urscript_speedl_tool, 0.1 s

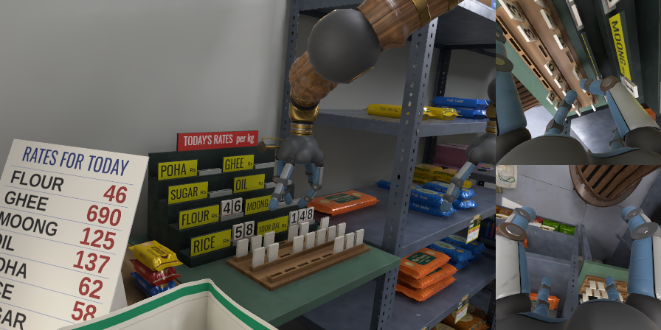R 604 255 927, 0 100 0, -98 0 -19, 195, tips 0 -110 179, 109 0 179, 0 109 179, -109 0 179. L 150 300 1029, 0 100 -1, -87 0 49, 15, tips 0 17 179, 146 0 158, 0 -17 179, -144 0 159. Base. Camera 436, 1 20 98, 100 -7 0

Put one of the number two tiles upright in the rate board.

speedl(in_tool([0.000, 0.000, 0.000, 0.00, 0.00, 0.00]), a=5) # right
rq_move(0) # right
set_thumb([0.000, 0.000, 0.000]) # right
set_index([0.000, 0.000, 0.000]) # right
set_middle([0.000, 0.000, 0.000]) # right
set_ring([0.000, 0.000, 0.000]) # right
speedl(in_tool([0.016, -0.016, 0.135, -0.04, -0.03, 0.96]), a=5) # left
rq_move(235) # left
set_thumb([0.000, 0.000, 0.000]) # left
set_index([0.000, 0.000, 0.000]) # left
set_middle([0.000, 0.000, 0.000]) # left
set_ring([0.000, 0.000, 0.000]) # left
set_base([0.000, 0.000, 0.00])
